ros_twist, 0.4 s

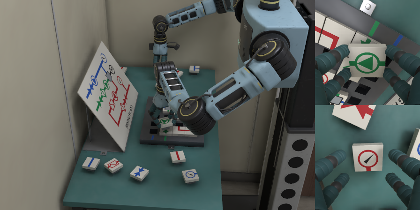R 411 -473 845, 0 0 -100, 12 99 0, 54, tips 19 -35 131, 19 35 131, -19 34 131, -19 -35 131. L 389 -8 864, 0 1 -100, 91 40 1, 43, tips 19 29 130, 19 -30 131, -19 -30 131, -19 29 131. Base. Camera 384 1282 1808, 2 -83 -56, -100 -2 -1

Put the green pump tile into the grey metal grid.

right_twist: {linear: {x: 0.000, y: 0.000, z: 0.000}, angular: {x: 0.00, y: 0.00, z: 0.00}}
right_gripper: {position: 0.054}
right_thumb: {thumb_x: 0.000, thumb_y: 0.000, thumb_z: 0.000}
right_index: {index_x: 0.000, index_y: 0.000, index_z: 0.000}
right_middle: {middle_x: 0.000, middle_y: 0.000, middle_z: 0.000}
right_ring: {ring_x: 0.000, ring_y: 0.000, ring_z: 0.000}
left_twist: {linear: {x: -0.021, y: -0.166, z: -0.002}, angular: {x: -0.01, y: 0.00, z: 1.87}}
left_gripper: {position: 0.028}
left_thumb: {thumb_x: 0.000, thumb_y: 0.000, thumb_z: 0.000}
left_index: {index_x: 0.000, index_y: 0.000, index_z: 0.000}
left_middle: {middle_x: 0.000, middle_y: 0.000, middle_z: 0.000}
left_ring: {ring_x: 0.000, ring_y: 0.000, ring_z: 0.000}
cmd_vel: {linear: {x: 0.000, y: 0.000}, angular: {z: 0.000}}
